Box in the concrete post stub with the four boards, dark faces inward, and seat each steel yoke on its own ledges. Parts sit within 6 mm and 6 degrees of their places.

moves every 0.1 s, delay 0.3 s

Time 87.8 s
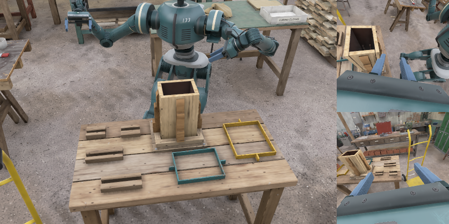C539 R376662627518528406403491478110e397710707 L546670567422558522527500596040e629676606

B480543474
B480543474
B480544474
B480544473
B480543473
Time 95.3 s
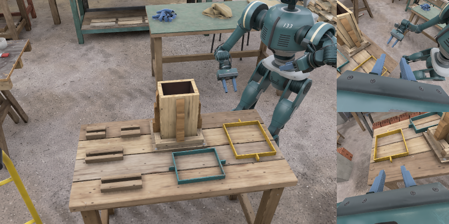C539 R586736587516556418402502482042e586735701 L627670546448558563577500564040e717676533

R505528477
R502519484
R500510492
hold
hold
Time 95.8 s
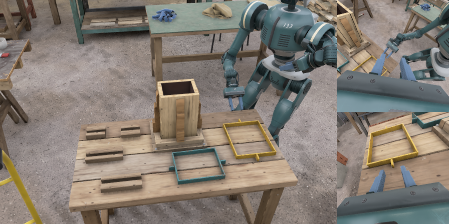C539 R593754570512553416401500486042e596740690 L627670546448558563577500564040e717676533

hold
hold
R501503494500499500500
R503506487
R504510480
R504513478499499500500
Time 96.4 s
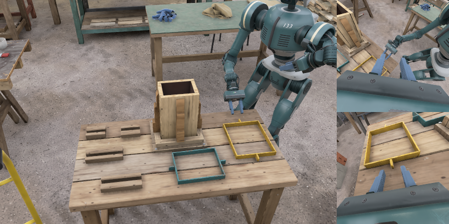C539 R593756568511553416401500487042e597740689 L627670546448558563577500564040e717676533

R503512480
R502510485
R501505491
R500502497
hold
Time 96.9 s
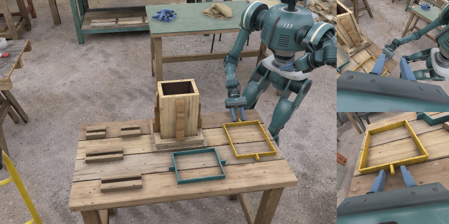C539 R595762558513552416401500485042e598739681 L627670546448558563577500564040e717676533

R500500500500500500460
R500500500500500500460
R500500500500500500461
hold
hold
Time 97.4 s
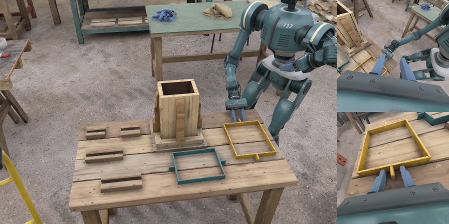C539 R595763556513552416401500485035e598738678 L627670546448558563577500564040e717676533

hold
hold
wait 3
R498498504501500500500 L500507499500501500503
R496496508502499500500 L500515497
R492494515502497500500 L500526493500504500500
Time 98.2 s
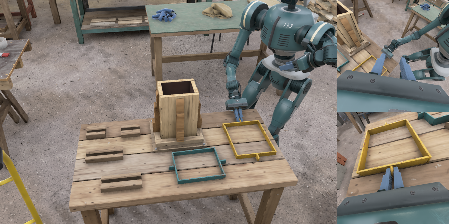C539 R595763556513552416401499484008e598738678 L627670546448558563577500564040e717676533

R489494521501496500500 L501535491500507500500
R485494529499493500500 L500544488500511500500
R482494536498490500500 L501548487500512500500
R483495538498486500500e474490531 L502550488500509500500
R485496536499483500500e477488525 L503550490500505500500
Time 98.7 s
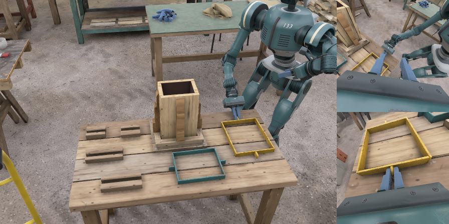C539 R593762562516555418402500481008e594738682 L627679544452557566581500559043e718679533

R490496531499482500500 L504551491500500499500
R493497526499481500500 L504552492501495499500
R496497519499483499500 L504551491501492499500
R497497513499487499500 L505550488500491500500
R498497509499491500500 L505550485499493500500
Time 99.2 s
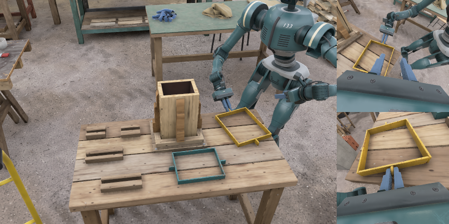C539 R585761578533555423408499460008e581733696 L628702538460556573588500548043e715686534

R500498506499494500500 L505550485499495500500
R500498503499497499500 L501550489499497501500
L498550494499498501500
L494546501
L492540506
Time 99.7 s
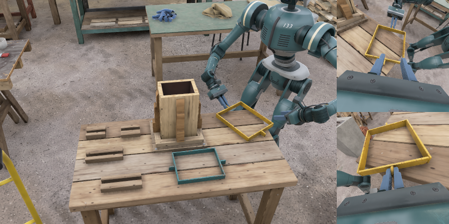C539 R583761587551555434421499439008e577729696 L630729532452555568581498559043e719692537

L492529508
L494519507
L497509504
hold
hold
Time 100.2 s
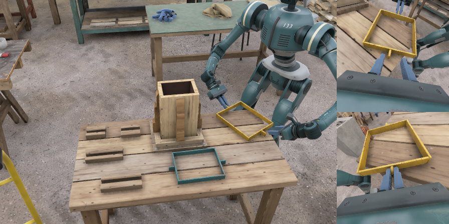C539 R583761587552555434422499438008e577729696 L627752532449555566579499561043e713702539

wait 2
L496504501501501501500
L491508502503502502500
L487513508503502502500
L486514512502501502500
L488513513
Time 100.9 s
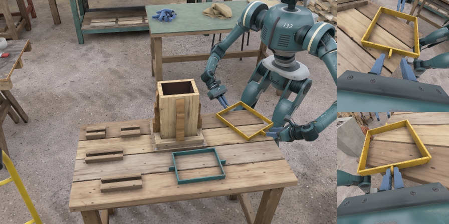C539 R583761587552555434422499438008e577729696 L625757533449554567580500560043e711704540

L491509511
L495505507
hold
L500500500
L500500500500500500460
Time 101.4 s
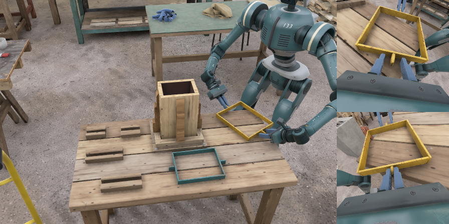C539 R583761587552555434422499438008e577729696 L619762538449551569581500559043e705709542

L500500500500501500460
L500500500500501500462
L500499500500500500500
hold
hold
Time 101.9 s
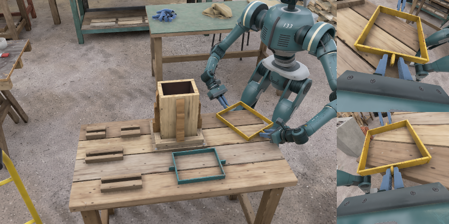C539 R583761587552555434422499438008e577729696 L619763539450551570581500559024e705709542

hold
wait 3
R501491500 L500492500
R501482500 L500483500
R500468501 L499469501e511484493
R500459503 L499459504
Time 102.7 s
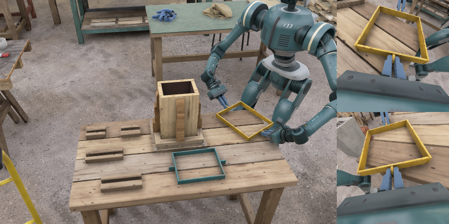C539 R583761587552555434422499438008e577729696 L619763539450551570581499559008e705709542

R500450508 L498450508
R501448514 L498448514
R500449520 L497448521500500501500
R500451525499498499500 L497450527
R500454530 L497452532
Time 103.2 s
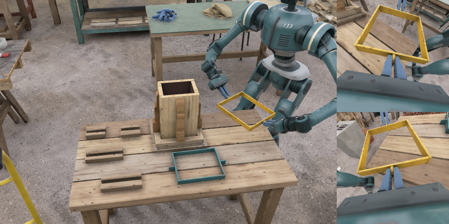C539 R582743589551555434421499438008e572725698 L619745541450552569581499559008e711702539

R501456533 L496454535
R501457534498498499500e494488524 L495455537501500501500
R501458534e495487523 L495455537
R501458534 L495455538
R501458534 L495455538
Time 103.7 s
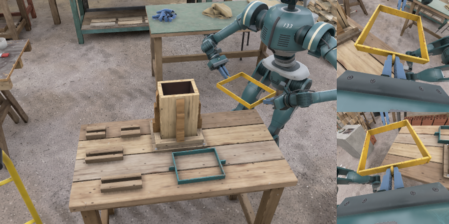C539 R581719604551555434421499438008e565717709 L618721556450553568581500559008e718692537

R501458534498498498500 L494455538
R501458533 L494455538502499502500
R502457532 L494454538
R502457532498497499500 L494454538e481492493
R503460529 L494457535
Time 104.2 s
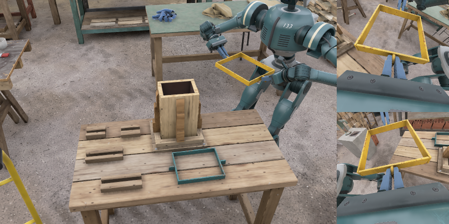C539 R579698623552554434421499438008e562707723 L617699574451555568581499559008e718687535

R503464524 L494461531
R503472517 L494469523
R503481510 L494477517
R504491504 L494487510
hold
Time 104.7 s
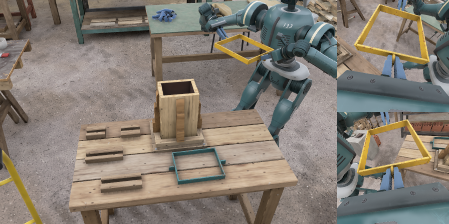C539 R577678639552554434422499438008e561696733 L616679590451556567581500559008e709682532

hold
hold
B500499501
B501495504
R504500497 B501489508
B502483513
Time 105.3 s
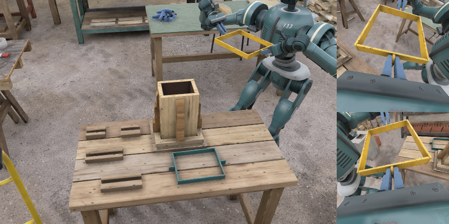C539 R577675641552553433422499438008e561694735 L616675592451556567581500559008e705681531

B503478518
B504473522
R504500497 B504469524
B505466526
B505464528
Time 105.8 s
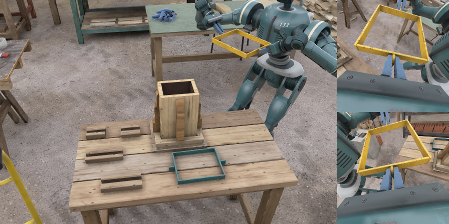C539 R573675643555553436424499435008e554694735 L614675595448556565578500562008e705681537

B505463529
B505463529
B506464529
B505465528
B505468526
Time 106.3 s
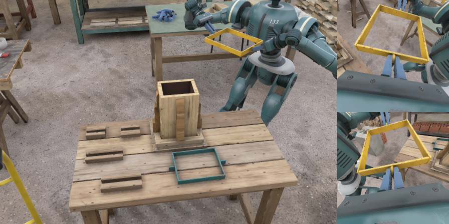C539 R562675646560553441431499428008e534694736 L607675602443556560572500569008e703681553

B504471523
B503475520
B502480516
B502486511
B501491507
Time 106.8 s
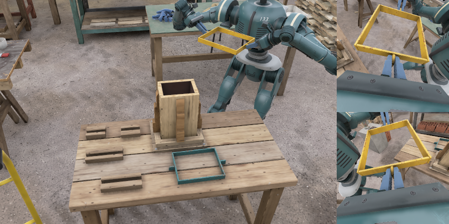C539 R551675647566553447438499422008e514694734 L600675608437556554565500576008e700681569

hold
L495497502
hold
hold
hold
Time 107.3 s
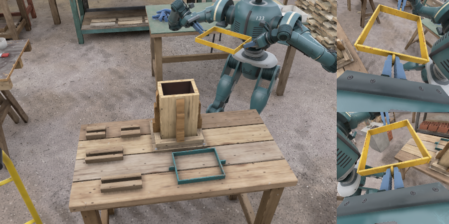C539 R547675648568553450441499419008e506694734 L597675611435556552562500578008e699681575

hold
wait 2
B502498502
B505495505
B508492509
B511488512
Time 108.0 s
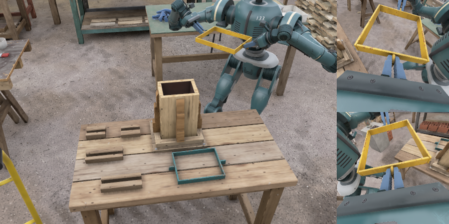C539 R547675648568553450441499419008e507694734 L597675611435556552562500578008e699681575

B514485515
B517482518
B520480521
B523477525
B526475527
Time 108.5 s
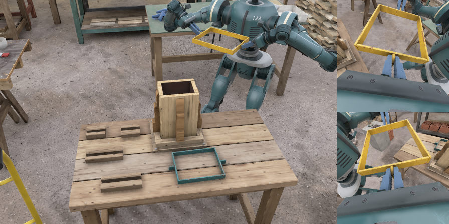C539 R541674644570553452444499417008e499694728 L593675608433556549559500581008e697681577

B528472529
B530470532
B532468535
B534466536
B535464537
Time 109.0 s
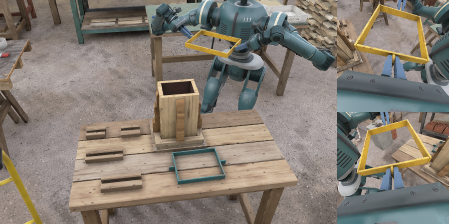C539 R528675632574553459452499412008e479694714 L583675602429556542551500586008e689681580

B537463539
B538463540
B539462541
B540461542
L494497500501499503500 B540460542
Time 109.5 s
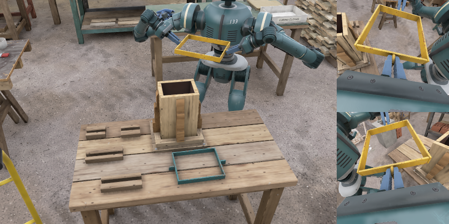C539 R511674614579553470465499406008e452694689 L570675592424556532539500592008e678681585

B541460542
B540461542
B540461542
B539462541
B538462540
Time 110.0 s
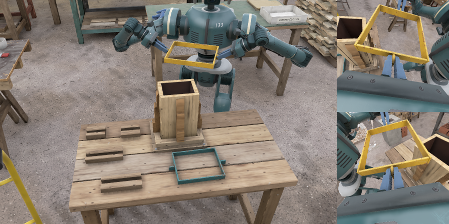C539 R495675591583553482479499402008e425694656 L556675578420556520524500597008e665681588

B537464539
B535465538
B534466536
B532468534
B530470531
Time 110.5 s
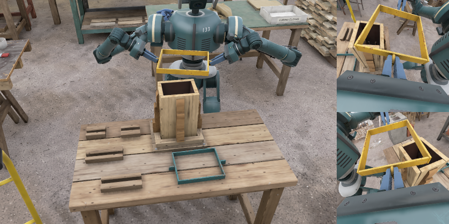C539 R484675570584553493493499400008e405694621 L547675565418556510511500599008e652681589

B527473529
B525475527
B522477524
B520480521
B517483518
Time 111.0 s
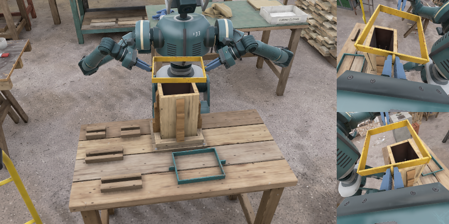C539 R477675547584553504506499400008e392694590 L539675551417556499498500600008e641681588

B514486515
B510489511
B507492508
B504495505
hold
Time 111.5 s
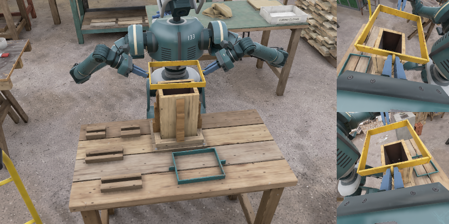C539 R474675535584553510512499401008e386694571 L536675543417556493491500600008e635681587

hold
R507505502500497498500 L496501498
R509510501 L498507498500498503500
R511517501501496498500 L500513499
R512520501500496498500 L501516500499497502500
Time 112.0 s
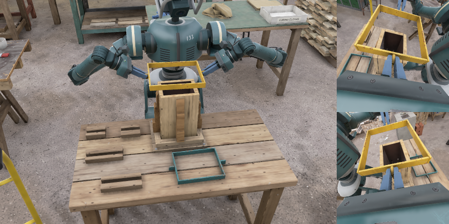C539 R473675533584553511514499401008e385694567 L536675542418556492490500600008e633681587

R512519501500496498500 L501515500
R510514501500496498500 L500511499
R508508501 L497505498500498502500
L496501498
hold
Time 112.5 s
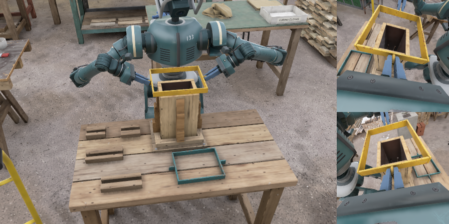C539 R476683533584552513516499401008e386698568 L538683542418556490488500599008e635682593

R505500503 L495498498
R505501503 L495499498
R505508503 L495506497
R505516503501498499500 L495515497500500503500
R505526503 L495525497
R505532502 L495531498
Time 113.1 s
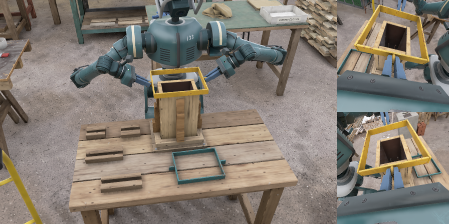C539 R477684532584552513516499401008e386699569 L539684542418556490487500599008e636682595

R505536503 L495534498499499502500
R504536503 L495534498
R504534503 L496532498
R505530503 L496529499
R505526503 L496525499
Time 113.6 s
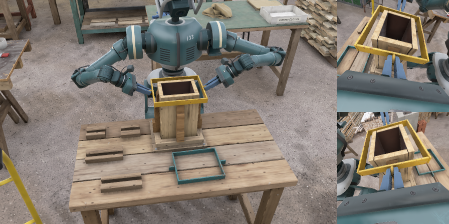C539 R477696532584552513516499401008e385703575 L539696542417556490488499599008e636685599

R504522503 L496521498
R504523503 L496522498
R504525503 L496525498
R504528503 L496528499500499501500
R504530503 L496529498
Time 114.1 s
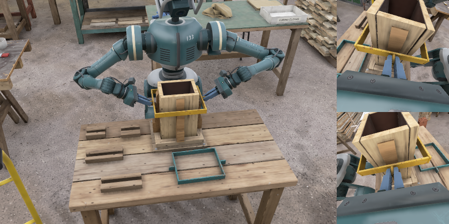C539 R477711532584552513516499401008e385707581 L539711542417555490487499599008e636689602

R504531502 L497530498
R503530503 L497529499
R503525503 L497524499499499500500
R503518503 L497518499
R503513503 L497513499
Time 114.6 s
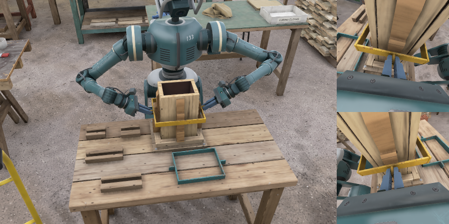C539 R477727532584552513516499401008e387711585 L538726542417555490487499599008e635694604

R503510503 L497510499
R503506503 L497505498500500500500
L497504498
hold
hold
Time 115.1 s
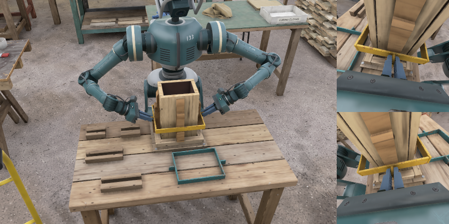C539 R477735532584552513516499401008e388714587 L538735542417554489487499599008e634697604

R504504503500497499524 L497505499500500500524
hold
R501503500
hold
hold
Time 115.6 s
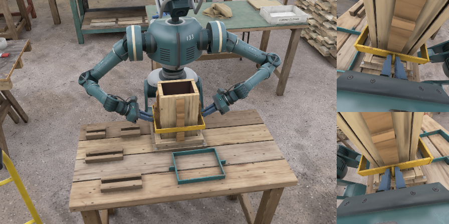C539 R478736533585551515518499402017e389714587 L538736542417555490487499599015e634697604

hold
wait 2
R496496500 L504495500
R490490499 L510488501
R482483496 L519480501
R478479492 L524477499
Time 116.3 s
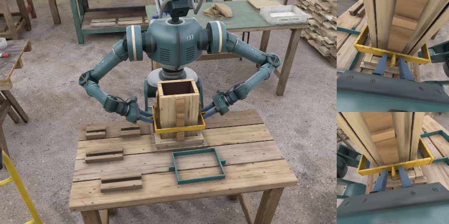C539 R478736533585551515519499402032e389715587 L538736542417555490487499599032e633698604

R480481483500499501500 L524480491499503499500
R486487473499498502510 L523488481499507499510
R496499462499497503500 L519501468499510498500
R503508454498496503500 L515511458499511497500e483522460
R508515451498496503500 L513519454499510498500e479521456
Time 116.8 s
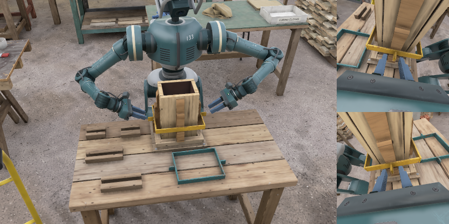C539 R469727528584552516519499402032e386710585 L548726540417555492490501600032e637691607

R511519451499496502500 L515521453500507499500
R513522453499498500500 L521520456502500501500
R514524454500501499500 L528517456504493502500
R516522454501504498500 L533516457503489502500
R520520454502505497500 L533516457501489502500
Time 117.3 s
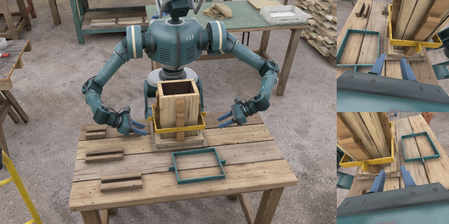C539 R473733504580556521527498404042e399714565 L556733518418557505507501600042e628700589

R525523458501506497500 L526522459499490502500
R529527464501505498500 L516527462498491502500
R530530475501504499500 L502532470498494501500
R529531485 L491533478498496500500
R523526493500502500500 L486528488
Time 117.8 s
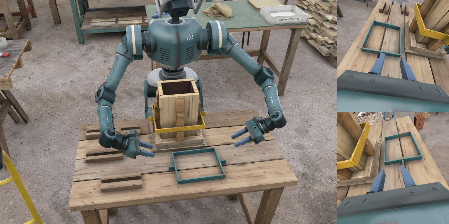C539 R484744482584552518522499402042e419714547 L570743497415552493490498600042e619704577

R515518498 L488519494
R507509500 L494509498
L497503499
hold
L500500500
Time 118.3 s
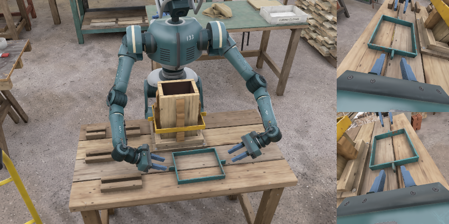C539 R496756477584551517519500402042e434713540 L566755488415551488486500599042e609708568

R500501500 L500501500
R503504500500501501500 L497504499
R508509501499501501500 L492508499
R514513502499501501500 L486513498501500499500
R517515502500501501500 L482515498
R516513502500501501500 L483512497
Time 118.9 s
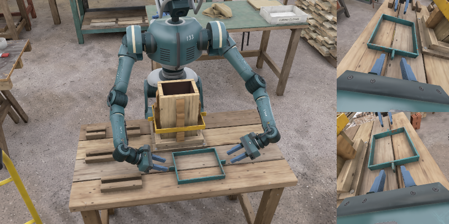C539 R497757477584552515518500402042e435713541 L565757488415551488486500599042e608709568

R512509501 L487509498
R507505502 L493505499
hold
R500500500
R500500499500500500460 L500500500500500500460
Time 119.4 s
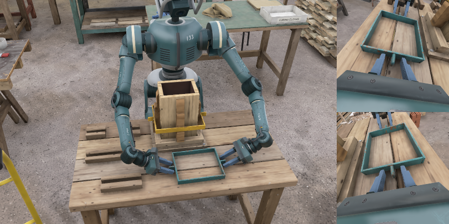C539 R504763478584553514517499401042e439715541 L557763487415552488486499599042e603711566

R500500499500500500460 L500500500500500500460
R500499500500500500460 L500500500500500500462
R500499500500500500467
hold
hold
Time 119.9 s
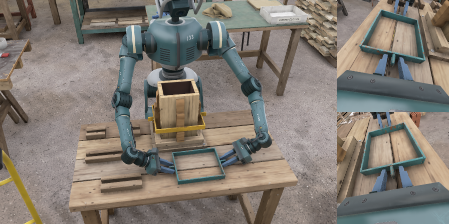C539 R504764478584553514517499401028e440715541 L557763487415552488486499599025e602711565

R500500500
hold
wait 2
R500493500 L500492500
R500483499 L500483499
R500468497 L500468497
